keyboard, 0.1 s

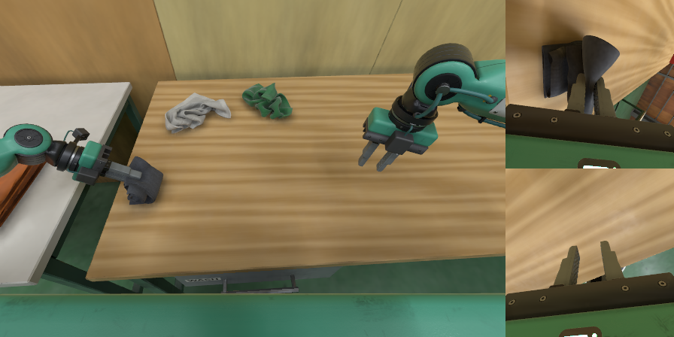R 268 386 317, -8 100 0, 95 8 -32, 30. L -310 474 340, 75 66 8, 66 -75 7, 12. Base. Head 0 52. Camera 1337, 0 79 61, 100 0 0

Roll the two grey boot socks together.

L> a5 f6 l2 x5
